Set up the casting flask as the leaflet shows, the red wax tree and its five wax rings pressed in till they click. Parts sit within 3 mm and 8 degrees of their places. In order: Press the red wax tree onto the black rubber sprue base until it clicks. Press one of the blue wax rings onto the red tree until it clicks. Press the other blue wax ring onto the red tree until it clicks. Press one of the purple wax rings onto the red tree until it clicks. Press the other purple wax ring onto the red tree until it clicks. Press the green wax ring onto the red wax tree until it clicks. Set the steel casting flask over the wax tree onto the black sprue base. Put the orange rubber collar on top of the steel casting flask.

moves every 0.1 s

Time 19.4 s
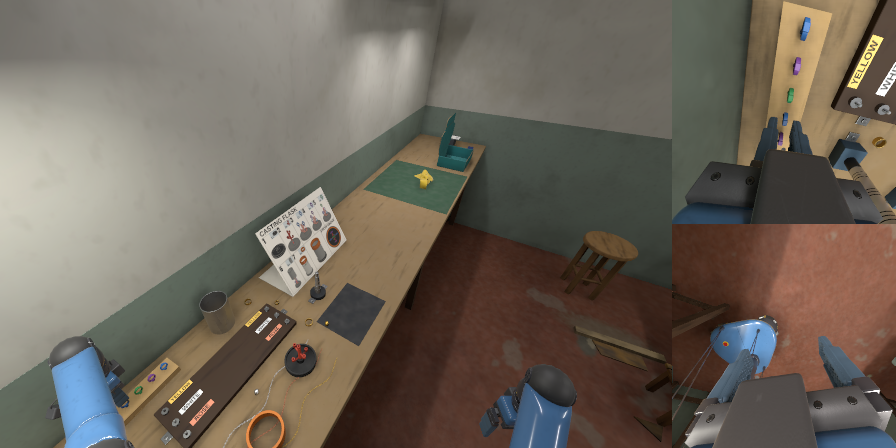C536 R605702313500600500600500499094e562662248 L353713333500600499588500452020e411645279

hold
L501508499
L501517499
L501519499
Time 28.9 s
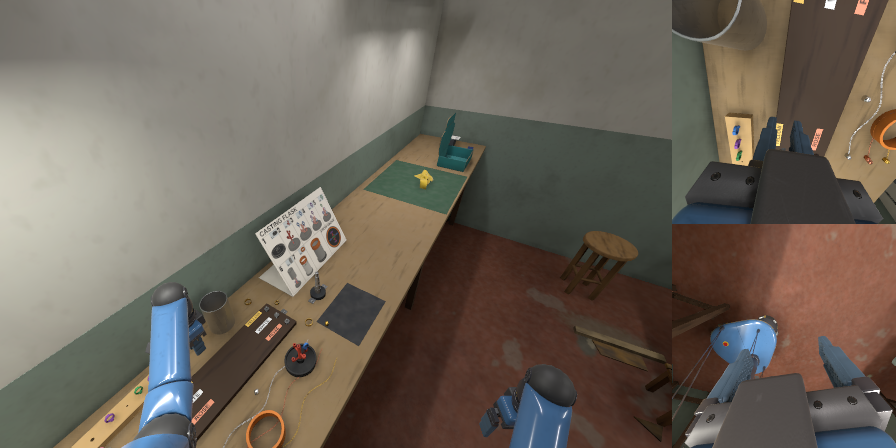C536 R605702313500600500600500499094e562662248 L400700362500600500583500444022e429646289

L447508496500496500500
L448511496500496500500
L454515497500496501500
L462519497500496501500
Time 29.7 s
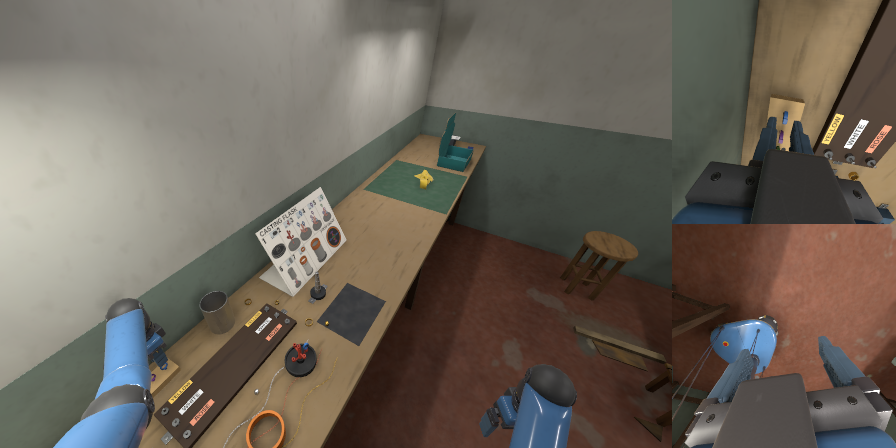C536 R605702313500600500600500499094e562662248 L368712360500600500588500452022e413635296

L501499500500500500500
hold
L500502500
L500510499
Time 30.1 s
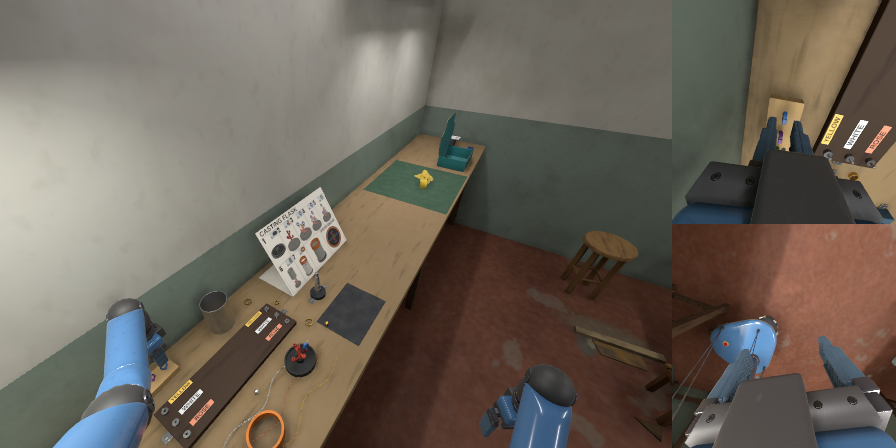C536 R605702313500600500600500499094e562662248 L368712360500600500588500452022e412635296

L500518498
L501520498
L500518500
L500510500
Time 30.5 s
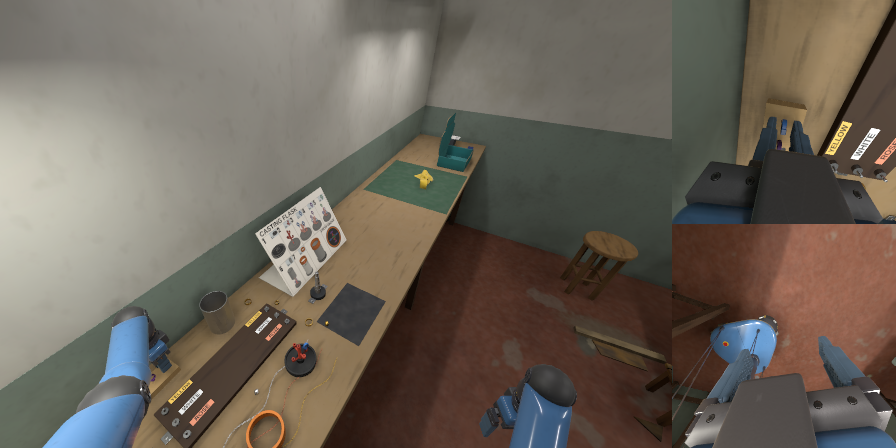C536 R605702313500600500600500499094e562662248 L368720359500600500588500452022e410631299

L500503500
hold
L500499500500501500478
hold
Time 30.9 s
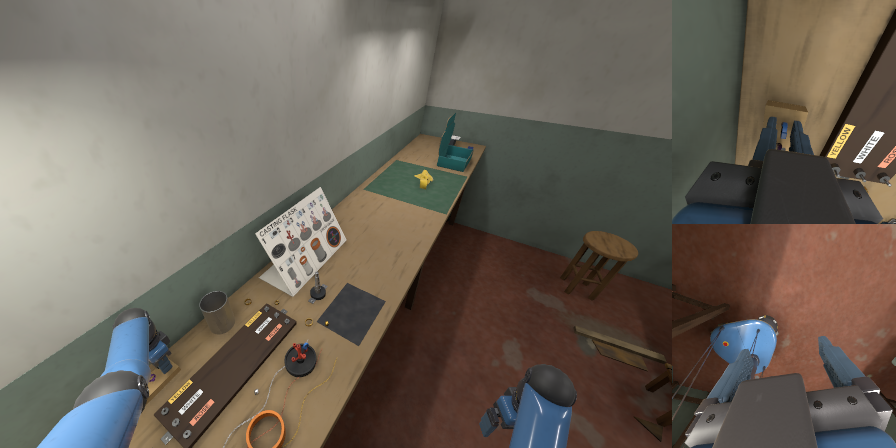C536 R605702313500600500600500499094e562662248 L368722359500600500588500452022e410630299

L500499500500500500500
hold
hold
hold
hold
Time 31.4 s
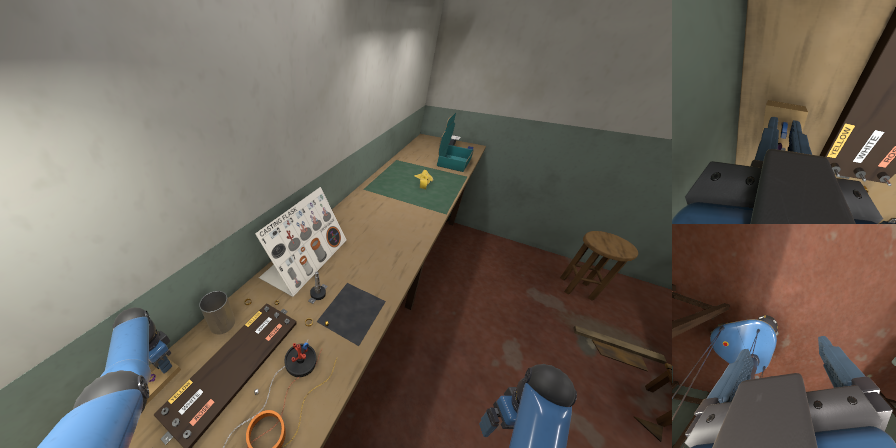C536 R605702313500600500600500499094e562662248 L368721359500600500587500451011e410630299

hold
hold
hold
hold
hold
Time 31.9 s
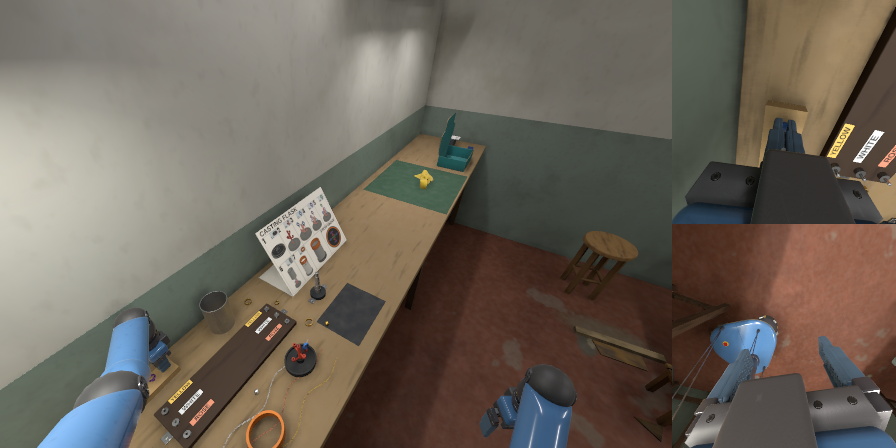C536 R605702313500600500600500499094e562662248 L368721359500600500587500451006e410630299

L500492500
L501484500
L507480499500502500500
L516479499500504500500
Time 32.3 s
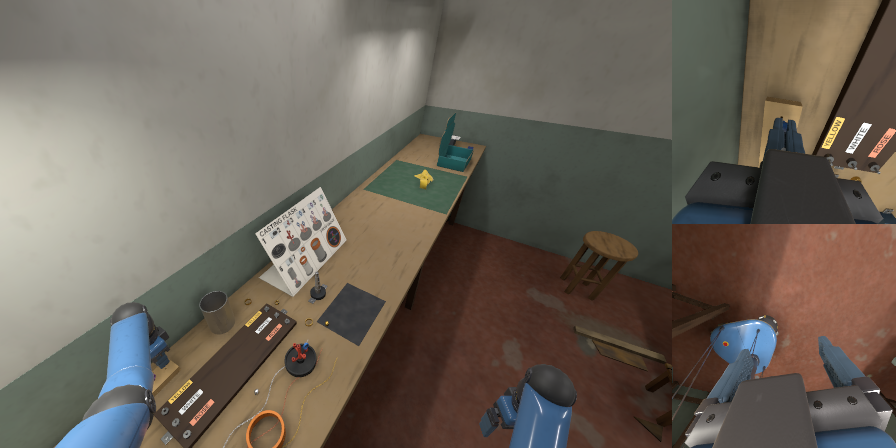C536 R605702313500600500600500499094e562662248 L370715359500600500586500450006e413635296

L530478500500505500500
L543478500500505500500
L550481500499505500500
L552484501499505499500
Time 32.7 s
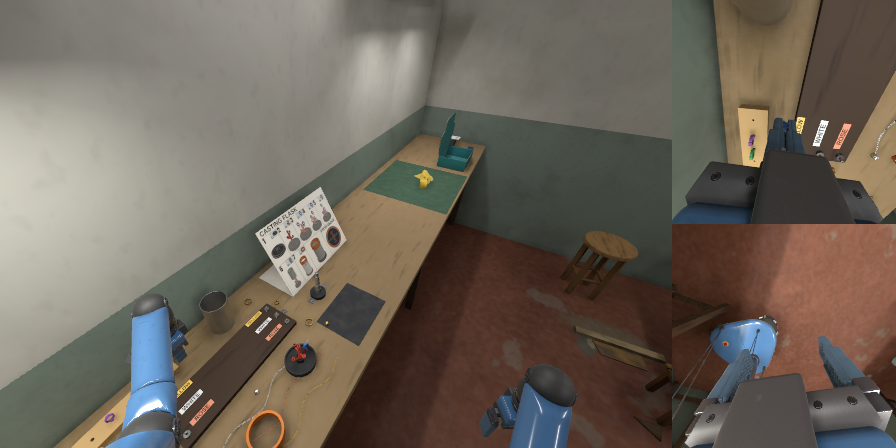C536 R605702313500600500600500499094e562662248 L386706359499600500583501444006e424645289

L553488501500504499500
L554490501500504499500
L554492501500504499500
L553493502500504500500
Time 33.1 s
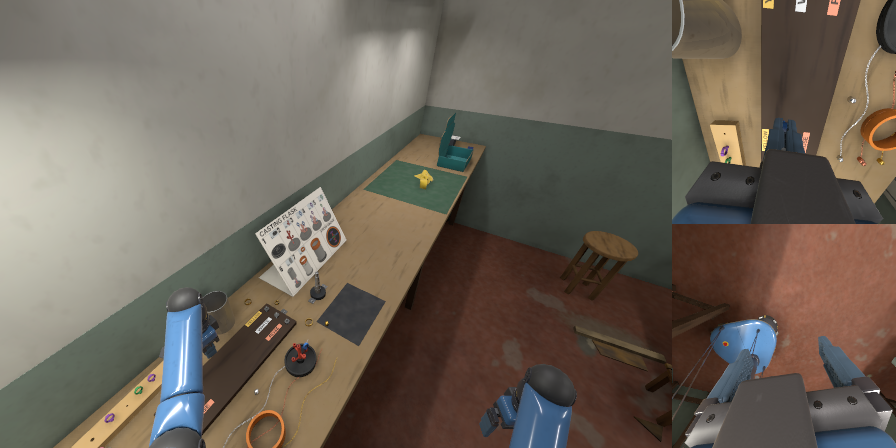C536 R605702313500600500600500499094e562662248 L412701360500600500579500438006e435650285

L554495502499504500500
L554496502500504499500
L554497502500503499500
L553497503500503500500
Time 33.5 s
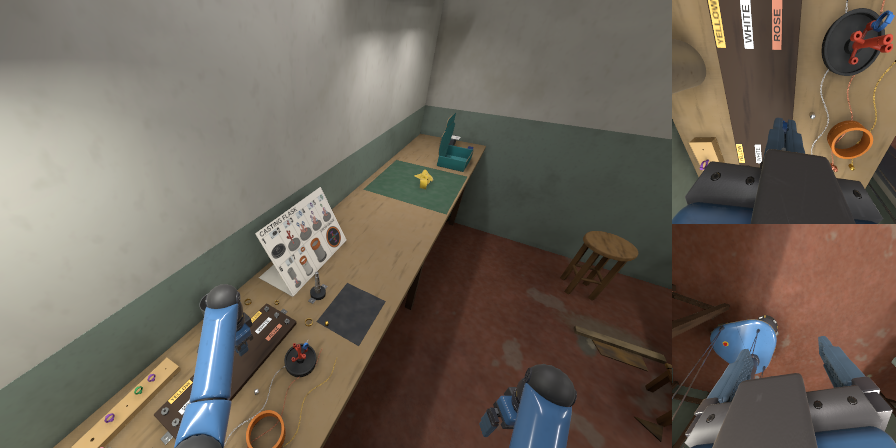C536 R605702313500600500600500499094e562662248 L436700361500600500575500434006e444652283

L553498504500504500500
L553500504500504499500
L553504504500504499500
L549509504500504499500
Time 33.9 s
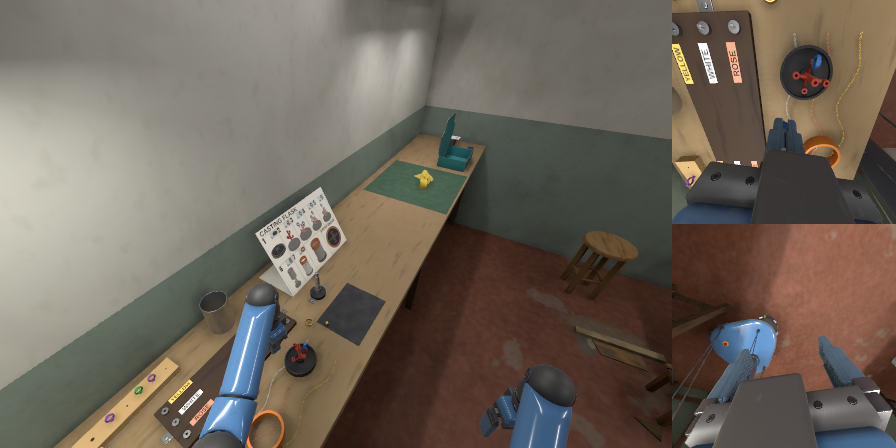C536 R605702313500600500600500499094e562662248 L459701363500600500571500430006e452652284

L538514503500504500500
L525517502500503500500
L512517501500502499500
L504515501
